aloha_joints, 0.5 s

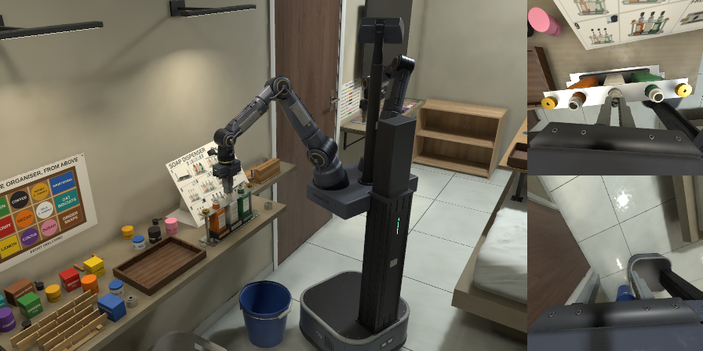R joints 34 15 8 95 -22 63 70, 402 -440 196, 0 0 -100, -100 -4 0, 55. L joints 25 20 -68 91 21 62 -86, 145 628 179, 0 -1 -100, 17 -99 1, 12. Torso joints 580. Base. Camera -1305 1409 982, 76 -50 -41, -56 -83 -2
[0.430, 0.355, -1.190, 1.593, 0.368, 1.076, -1.494, 0.11, 0.589, 0.265, 0.143, 1.650, -0.390, 1.101, 1.229, 0.50, 0.580, 0.000, 0.000, 0.000]

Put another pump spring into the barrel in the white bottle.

[0.424, 0.352, -1.192, 1.597, 0.364, 1.072, -1.491, 0.23, 0.589, 0.265, 0.143, 1.650, -0.390, 1.101, 1.229, 0.50, 0.580, 0.000, 0.000, 0.000]
